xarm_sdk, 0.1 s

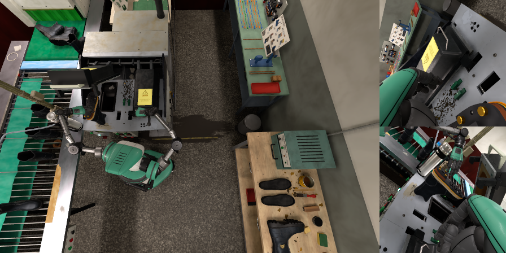R 446 66 1196, 7 26 -96, -27 93 23, 0, tips 21 44 80, 18 48 125, 7 44 74, -10 40 66, -22 38 60. L 340 609 1100, 39 17 -90, -40 91 0, 96, tips 15 12 123, 22 -105 124, 4 -107 126, -13 -106 122, -28 -104 103. Base. Camera 158 -476 2448, 26 8 -96, 33 -94 1
right.set_servo_cartesian([445.8, 65.9, 1195.5, 166.3, 7.8, -166.0])
right.set_gripper_position(0)
right.move_thumb(21.0, 43.9, 80.5)
right.move_index(17.5, 48.1, 124.7)
right.move_middle(6.5, 43.8, 74.1)
right.move_ring(-9.9, 40.5, 66.3)
right.move_little(-22.0, 38.4, 59.8)
left.set_servo_cartesian([340.5, 609.0, 1099.6, -179.7, 25.2, -156.0])
left.set_gripper_position(850)
left.move_thumb(15.1, 12.1, 122.7)
left.move_index(21.5, -105.3, 124.4)
left.move_middle(4.1, -106.6, 125.5)
left.move_ring(-12.7, -106.3, 121.9)
left.move_little(-27.9, -103.5, 102.7)
base.move(0.0, 0.0, 0.0)

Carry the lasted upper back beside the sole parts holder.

right.set_servo_cartesian([446.1, 69.3, 1195.2, 166.5, 7.7, -165.9])
right.move_thumb(21.6, 44.7, 80.8)
right.move_index(17.5, 48.1, 124.9)
right.move_middle(6.4, 43.3, 74.5)
right.move_ring(-9.9, 40.4, 66.2)
right.move_little(-22.0, 38.4, 59.7)
left.set_servo_cartesian([340.8, 611.8, 1097.8, -179.5, 25.1, -155.9])
left.move_thumb(15.1, 11.6, 123.8)
left.move_index(21.5, -105.4, 124.4)
left.move_ring(-12.8, -106.5, 121.9)
left.move_little(-27.9, -104.5, 101.7)
base.move(9.8, 41.2, -2.1)
